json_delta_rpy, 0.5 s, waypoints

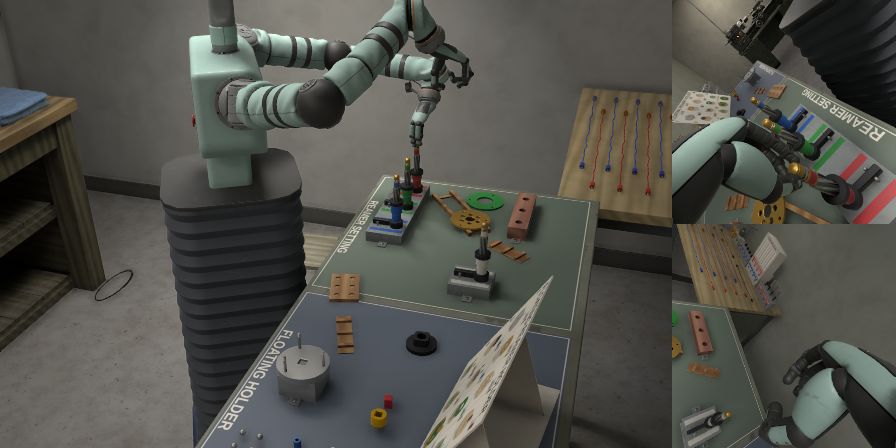R 457 -336 1391, 0 0 -100, 100 0 0, 14, tips 14 21 91, 14 58 92, 5 36 62. L 514 105 1082, -1 0 -100, 55 84 -1, 4, tips 12 -31 104, 21 -50 106, 5 -43 103. Base. Camera -51 -1846 1952, 14 86 -49, 98 -18 -3

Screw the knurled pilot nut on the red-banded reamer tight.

{"right": {"position": {"x": -0.8, "y": 2.3, "z": 0.8}, "rotation": {"roll": -0.1, "pitch": 0.0, "yaw": 0.0}, "grip": 0.18, "thumb": {"thumb_x": 0.0, "thumb_y": -0.7, "thumb_z": -0.2}, "index": {"index_x": 0.0, "index_y": 0.1, "index_z": 0.0}, "middle": {"middle_x": 0.0, "middle_y": 0.0, "middle_z": 0.1}}, "left": {"position": {"x": -0.6, "y": 2.0, "z": 0.9}, "rotation": {"roll": 0.4, "pitch": -0.1, "yaw": 0.3}, "grip": 0.00, "thumb": {"thumb_x": 3.0, "thumb_y": -12.0, "thumb_z": -4.0}, "index": {"index_x": -3.0, "index_y": 12.0, "index_z": -5.0}, "middle": {"middle_x": 0.9, "middle_y": 0.2, "middle_z": 1.3}}, "base": {"forward": 0.1, "left": 0.0, "turn_left": 0.0}}
